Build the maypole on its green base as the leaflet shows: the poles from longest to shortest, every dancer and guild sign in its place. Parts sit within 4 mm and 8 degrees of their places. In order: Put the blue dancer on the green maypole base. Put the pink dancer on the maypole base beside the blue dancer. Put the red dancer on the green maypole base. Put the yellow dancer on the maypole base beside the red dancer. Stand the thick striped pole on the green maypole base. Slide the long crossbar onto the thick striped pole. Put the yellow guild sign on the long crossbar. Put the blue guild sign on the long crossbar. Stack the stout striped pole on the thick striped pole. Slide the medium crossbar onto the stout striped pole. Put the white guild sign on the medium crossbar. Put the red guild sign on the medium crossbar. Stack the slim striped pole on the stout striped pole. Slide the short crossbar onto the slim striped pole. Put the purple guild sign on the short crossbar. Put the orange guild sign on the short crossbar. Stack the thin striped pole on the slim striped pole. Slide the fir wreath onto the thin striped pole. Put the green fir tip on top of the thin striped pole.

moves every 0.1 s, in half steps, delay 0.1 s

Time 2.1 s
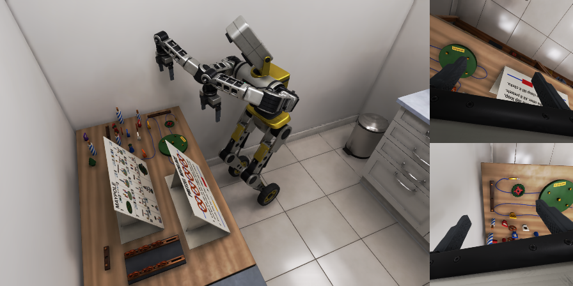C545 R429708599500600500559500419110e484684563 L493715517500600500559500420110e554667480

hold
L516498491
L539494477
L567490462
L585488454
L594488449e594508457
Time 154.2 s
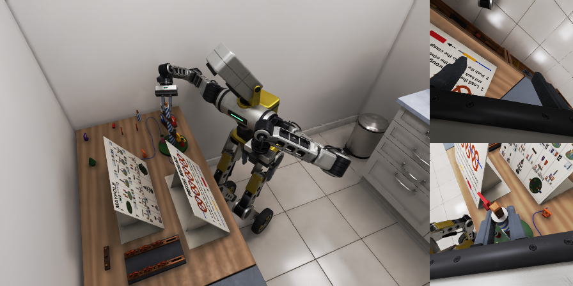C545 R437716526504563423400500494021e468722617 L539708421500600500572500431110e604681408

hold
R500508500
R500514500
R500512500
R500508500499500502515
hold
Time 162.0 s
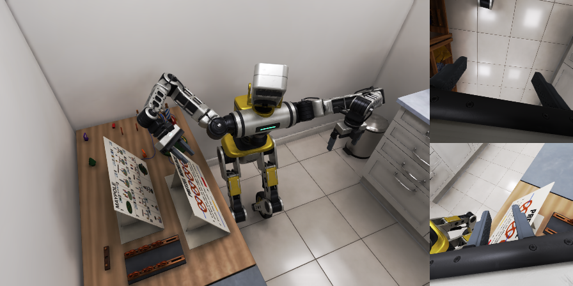C545 R475692421569563464454499411036e446668515 L635708450500600500596500527110e678681503

B566501505
B568500505
B568500506
L498500500 B565500506
B561501505
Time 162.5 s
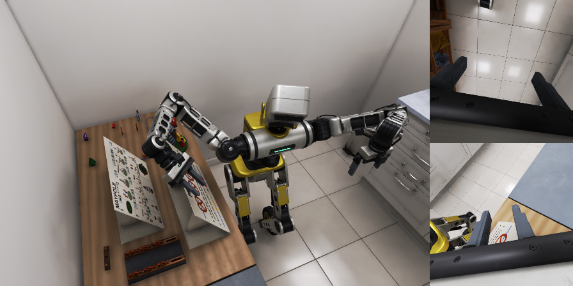C545 R487692385570563466456499410036e455668479 L646708418500600500596500529110e688681472

B555500504
B548500503
B539500503
B530500503
B519500502
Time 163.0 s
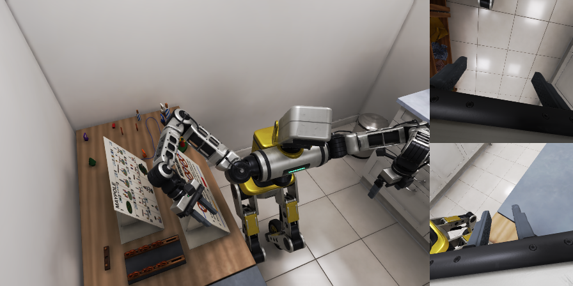C545 R496692359570563467458500409036e464668450 L654708394500600500595500531110e696681447

B508500501
hold
hold
hold
hold
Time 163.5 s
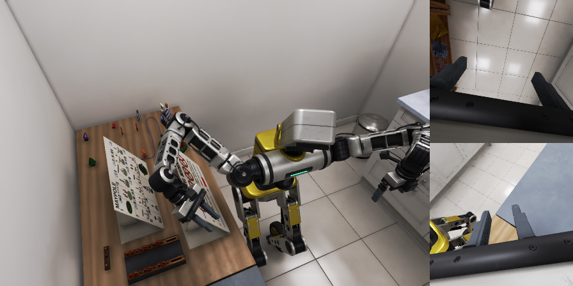C545 R497692356570563467458499409036e465668445 L655708391500600500595500531110e698681443

hold
hold
R487510490502510500500e494508499
R471520479506520499500e488518498
R458528471508528499500e483526494
R449534464510534499500e481528492
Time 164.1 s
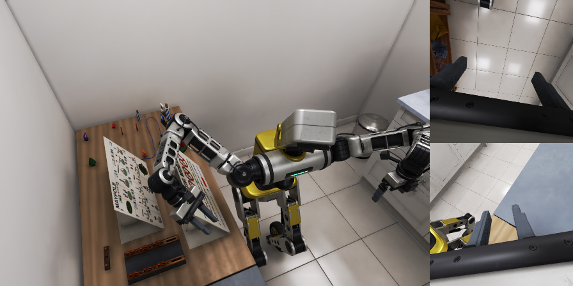C545 R494694354568564463452501413036e464670445 L656708391500600500595500531110e698681443

R447536462510536501500e481526492
R447536462510536501500e483526490
R445536463510538499500e482528488
R445536463512538498500e484524488
R445536467512536500500e488514487
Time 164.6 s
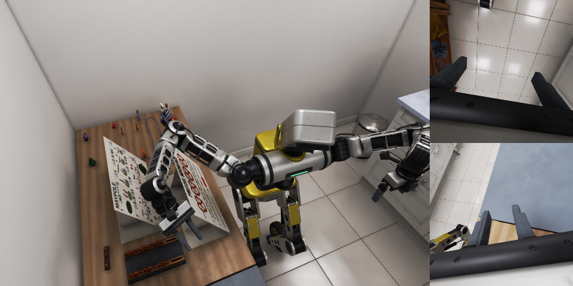C545 R481703344554567450426509433036e459678443 L656708391500600500595500531110e698681443

R444536473510536501494
R445536479510536501500
R443538483510538501500
R442538489510538499500
R441538495510536499500
